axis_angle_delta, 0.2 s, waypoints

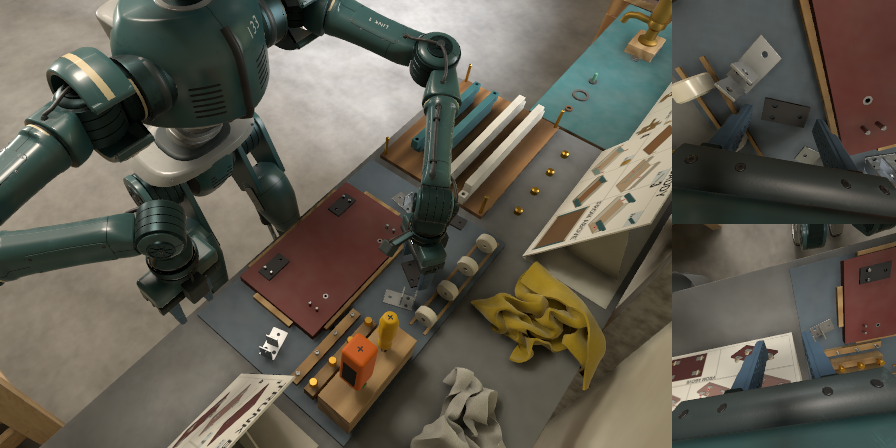R 336 -304 199, 0 0 -100, -2 100 0, 44. L 519 87 42, 0 0 -100, -84 54 0, 76. Base. Camera 754 -457 963, -37 45 -81, 75 66 2

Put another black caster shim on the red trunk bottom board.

right position: 0.0 0.0 0.0
left position: -0.1 0.2 -0.9; rotation: -0.51 -0.49 -0.71 0.7
base: 0.0 0.0 0.0
